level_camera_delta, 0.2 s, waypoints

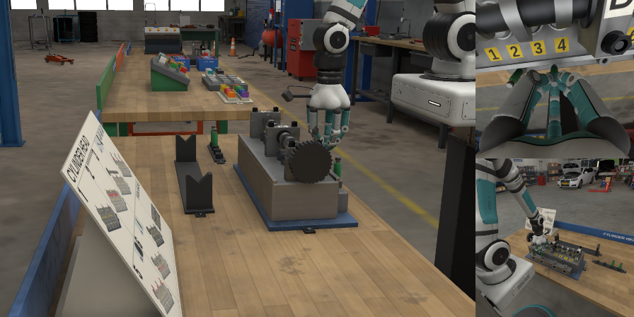R 218 324 1337, 0 100 0, 79 0 61, 4, tips 0 -10 146, 9 -2 147, 5 8 147, -6 9 146, -11 -3 146. Base. Camera 466, 0 26 96, 100 -1 0

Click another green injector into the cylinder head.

R500512500500500500508t500519487i472505479m485477481r517480481l526510480 B500500500
